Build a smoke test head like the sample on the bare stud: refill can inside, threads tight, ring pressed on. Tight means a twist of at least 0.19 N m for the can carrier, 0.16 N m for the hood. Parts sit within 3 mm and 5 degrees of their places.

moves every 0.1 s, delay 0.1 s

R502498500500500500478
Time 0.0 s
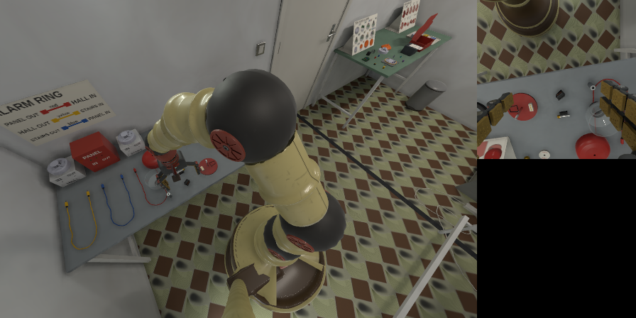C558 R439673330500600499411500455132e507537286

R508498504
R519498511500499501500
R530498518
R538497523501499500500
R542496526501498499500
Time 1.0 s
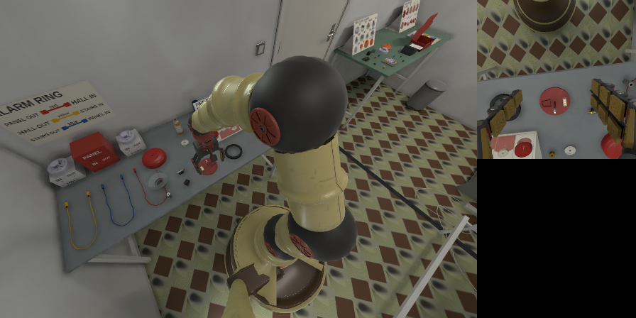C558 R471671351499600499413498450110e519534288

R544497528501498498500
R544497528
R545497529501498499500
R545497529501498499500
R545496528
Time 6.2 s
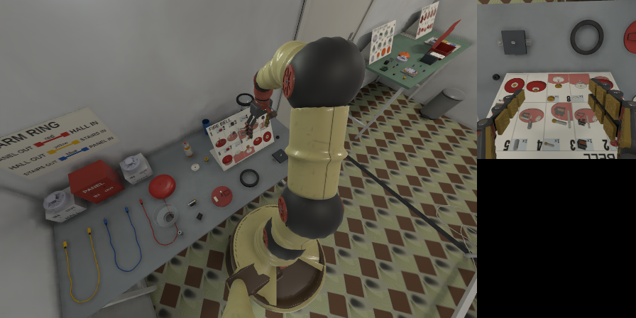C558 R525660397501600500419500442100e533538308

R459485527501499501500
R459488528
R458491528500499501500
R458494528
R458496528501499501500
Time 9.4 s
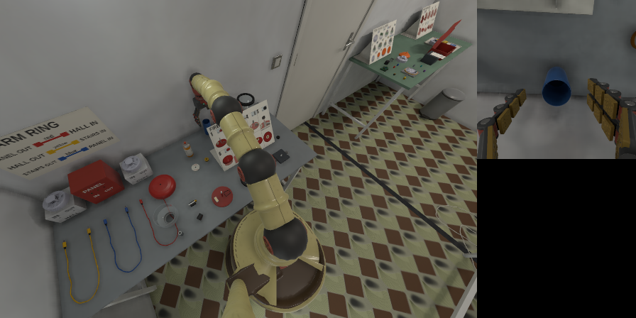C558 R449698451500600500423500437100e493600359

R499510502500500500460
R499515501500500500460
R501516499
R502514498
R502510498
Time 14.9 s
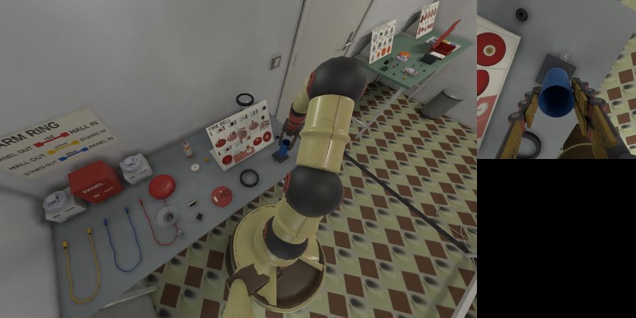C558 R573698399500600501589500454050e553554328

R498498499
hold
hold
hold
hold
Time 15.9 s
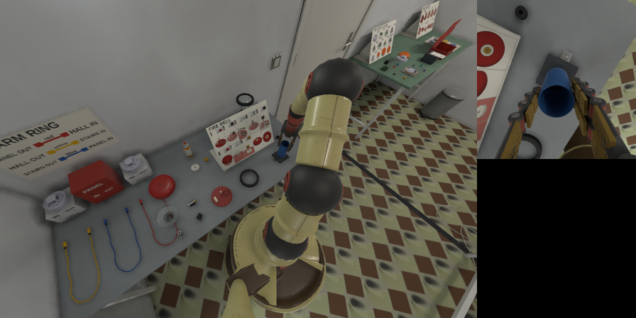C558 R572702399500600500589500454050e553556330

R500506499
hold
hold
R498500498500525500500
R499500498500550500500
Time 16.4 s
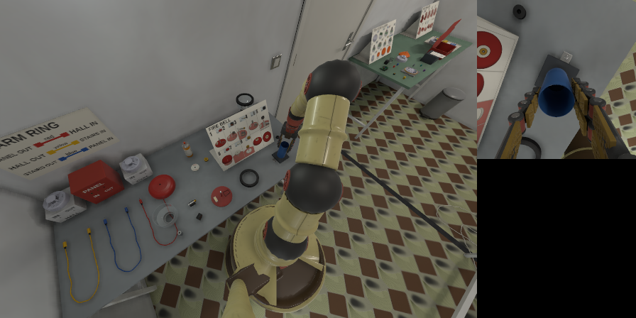C558 R572704400500600500586500450050e554557331

R499500498500558500500
R499500498500559501500
R499500498500559501500
R499500498500559501500
R499500498500559501500
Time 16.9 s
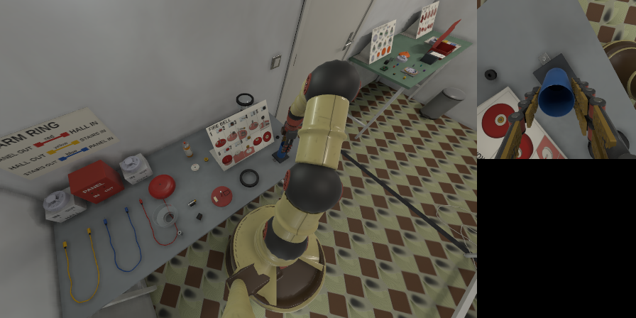C558 R572704400500600500495500400050e554558332

R499500498501560501500
R499500497501560500500
R499500497500559500500
R499500497500559501500
R499500497501559501500
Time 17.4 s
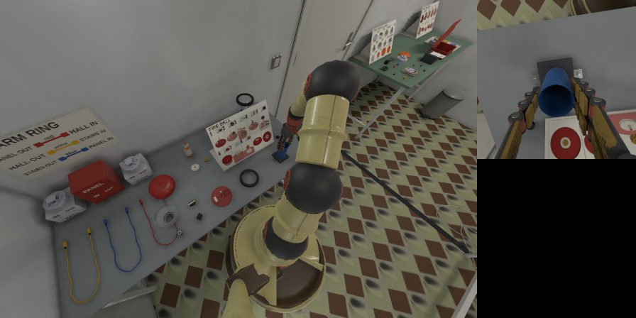C558 R572704400500600500408500461050e554558332

R498500497500560501500
R498500497500560501500
R498500497500559501500
R498500497500559501500
R498500497501559501500
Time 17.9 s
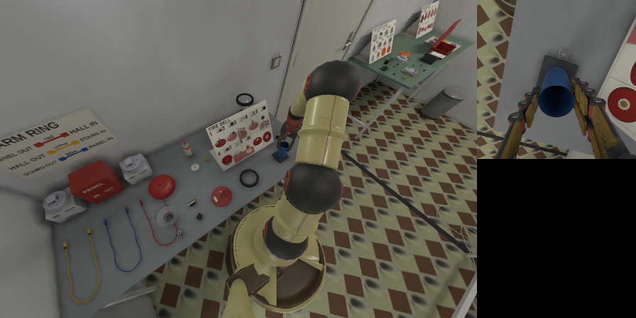C558 R572704400500600500425500566050e554558332

R498499497501559501500
R498499497501560501500
R498499498501560501500
R498499498501559501500
R498499498501559501500
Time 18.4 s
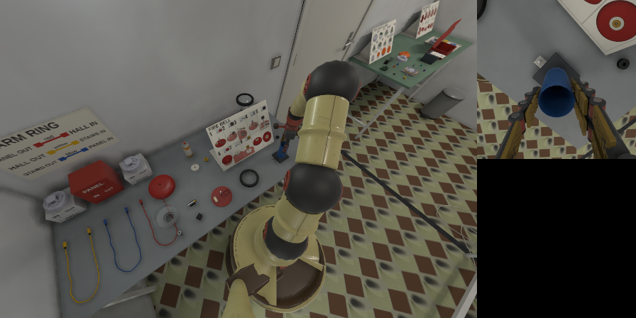C558 R572704400501600500528500596050e553558332

R498499498501559501500
R498500498501559500514
R498500498501560500500
R498500498501556500500
R498499498501534500500
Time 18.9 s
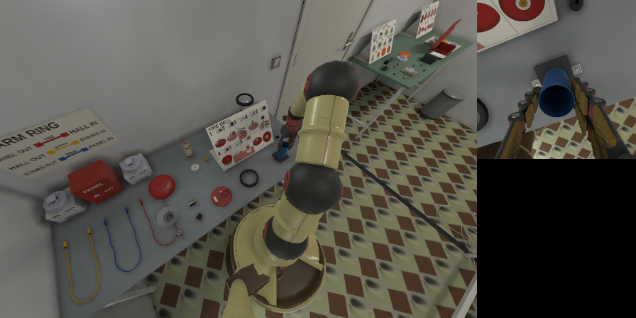C558 R572704400500600500598500518052e553558332

R499498498501508500500
R500498498500477500500
R501499498500453500500
R500498499500443500500
R500498499500441500500
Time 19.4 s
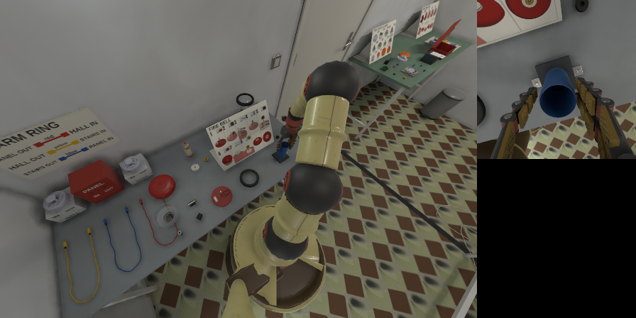C558 R572705400500600500590500544064e554558331

R500498499500441500500
R500498498500441500500
R499498498500441499500
R499498499500441499500
R500498499500442500500
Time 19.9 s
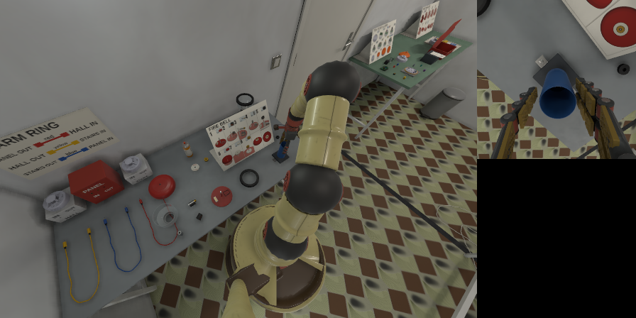C558 R572705399500600500499500600064e554558331

R500498499499442500500
R500499499500441500500
R500499499500441500500
R500498498500441499500
R500497499500441499500
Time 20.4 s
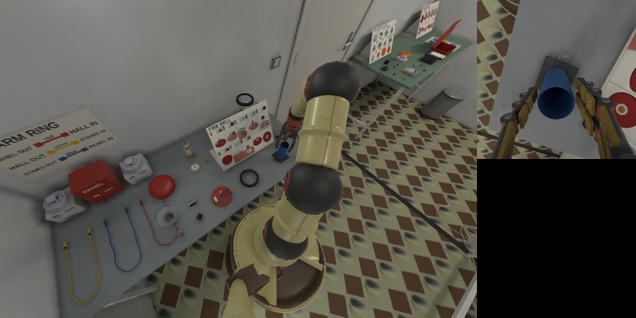C558 R572705399500600500405500532064e554558331

R499498499500442500500
R499499499500442500500
R500499499500441500500
R500498499500441499500
R500498498500442499500
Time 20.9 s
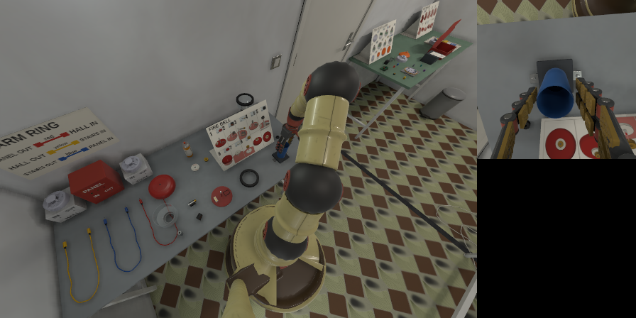C558 R572705400500600499423499437064e554558332

R499498498500442500478
R499498499500441500500
R500498499500445500500
R500498499500466500500
R500498499500493500500
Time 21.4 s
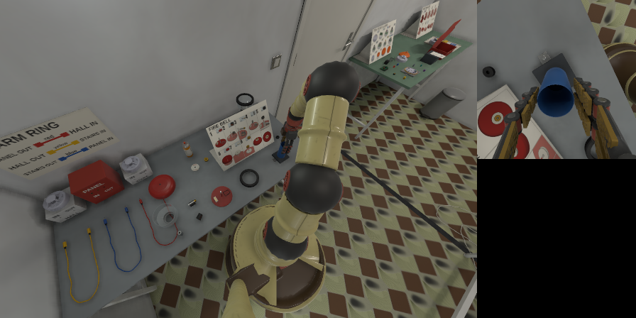C558 R572705400500600499516499401054e554558332

R499498498500524500500
R499498498500548500500
R499498498500557500500
R499498497501559500490
R499498497501559500500
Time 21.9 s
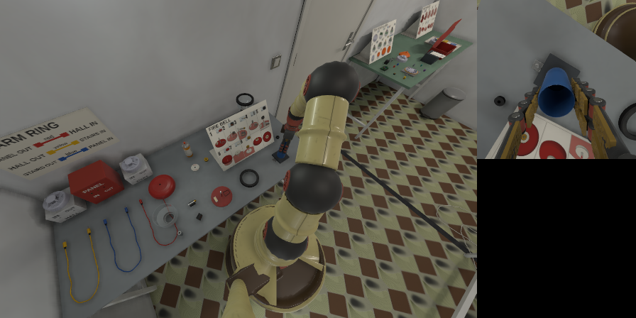C558 R572705400500600499452499412050e554558331

R499498497500559500500
R499498497500559500500
R499498497500559500500
R499498497501559501500
R499498497501559501500
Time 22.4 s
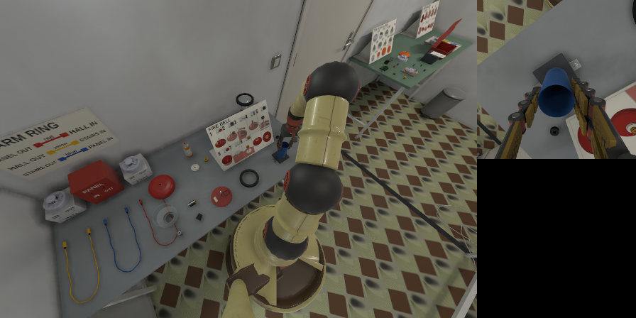C558 R572705400500600500400500505050e554558331

R498498497500559501500
R498498497500559501500
R498498497500560501500
R498498497500559501500
R498498497501559501500
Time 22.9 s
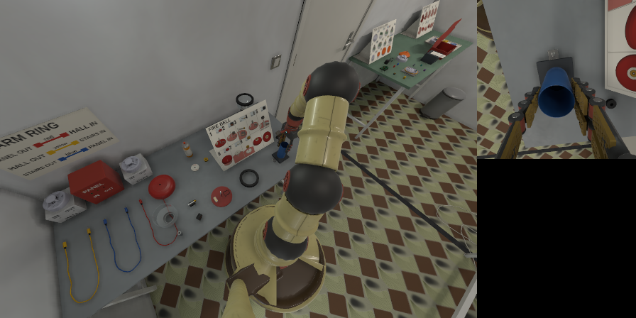C558 R572705400501600500462501592050e553558331

R498498497501559501500
R498498498501559501500
R498498498502559501500
R498498498502559501500
R498498498501559500514
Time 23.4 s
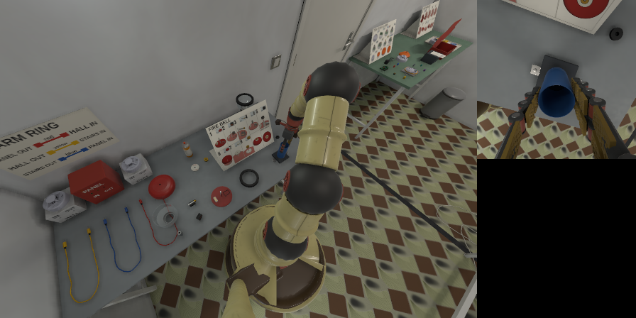C558 R572705399500600500566500575050e553558331

R498498498501559500500
R498498498501555500500
R498498499501535500500
hold
hold
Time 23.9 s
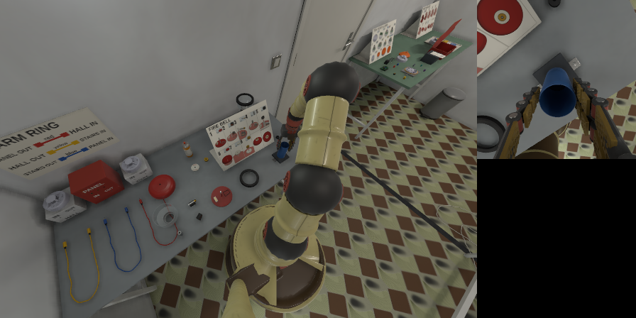C558 R572705400500600500600500498058e554558331

R500499499500500500500
hold
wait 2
R500498498
hold
R500498498
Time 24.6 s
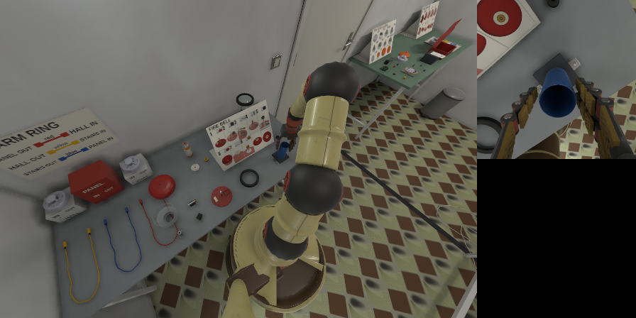C558 R572705400500600500600500497064e554558331

R500497498
hold
hold
hold
R500499499500475500500
R500498499500450500500
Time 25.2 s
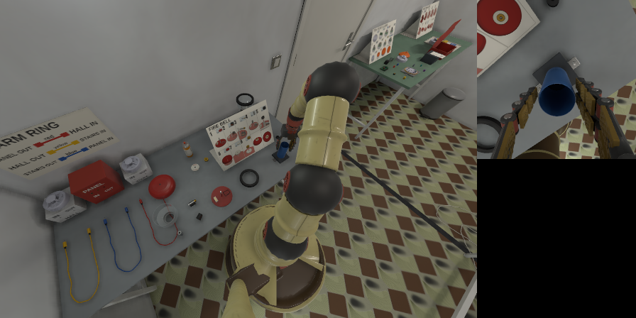C558 R572705399500600500600500497064e554558331

R500498498500442500500
R499498498500441500500
R499498498500441499500
R500498499500442499500
R500498499500442500500
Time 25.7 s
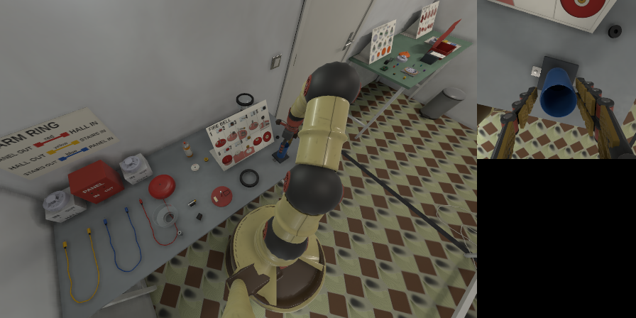C558 R572705399500600500552500585064e554558331

R500498499500441500500
R500498499500441500500
R500499498500441499500
R500499498500441499500
R499498499499442500500
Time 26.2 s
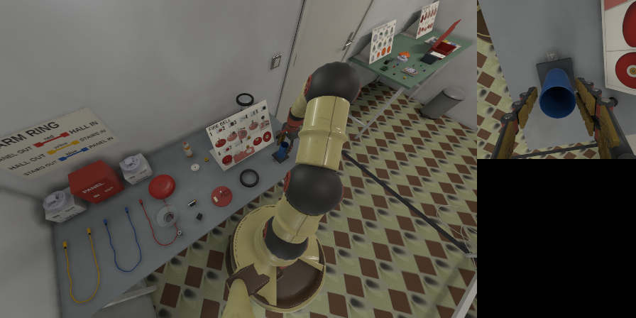C558 R572705399500600500446499584064e554558331

R499498499499442500500
R500498499500441500500
R500498498500441500500
R500498498500442499500
R499499499500442499500
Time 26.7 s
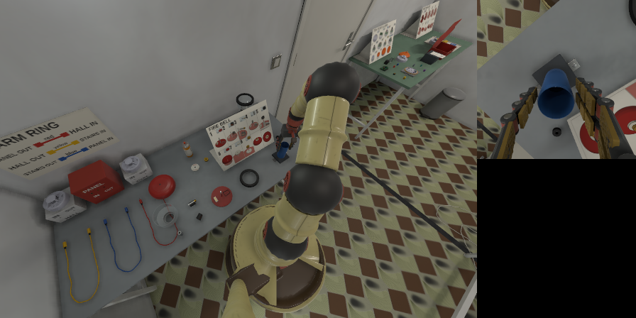C558 R572705399499600499401499488064e554558331

R499499499500441500500
R500498499500441500500
R500498499500441500478
R500498498500442500500
R499498498500446500500
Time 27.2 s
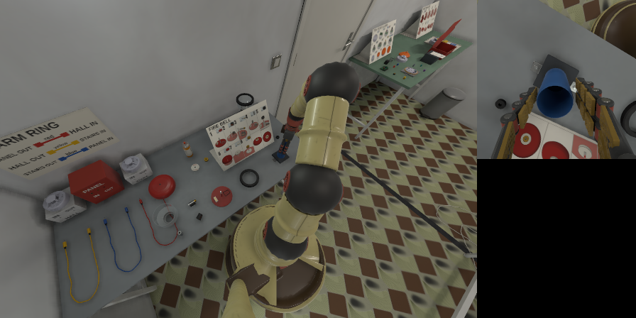C558 R572705399500600499468499405064e554558331

R499498499500466500500
R500498499500492500500
R500498499501523500500
R500499497500548500500
R500499497500559500500
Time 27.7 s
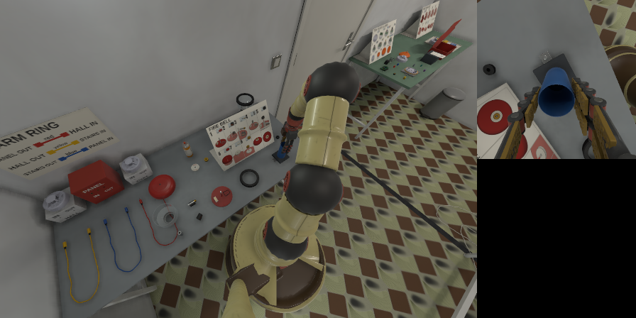C558 R572705399500600500505500400051e554558331

R500499496500560500500
R500499496500560500500
R500499496500560500500
R500499496500560501500
R499499496500560501500
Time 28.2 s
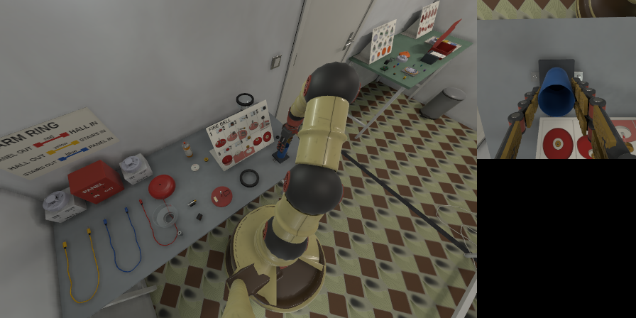C558 R572705400500600500413500451050e554558331

R499499496500560500500
R499499496499560501500
R499499496500560501500
R499499496500560501500
R499499496500560501500
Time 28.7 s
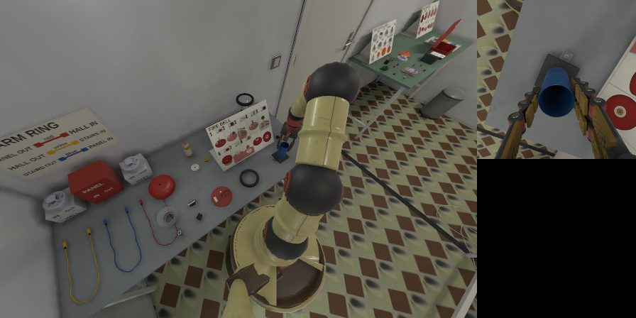C558 R572705400500600500418500557050e554558331

R499499496500560501500
R498499496500560501500
R498499497501560501500
R498499497501560501500
R499499497501560501500
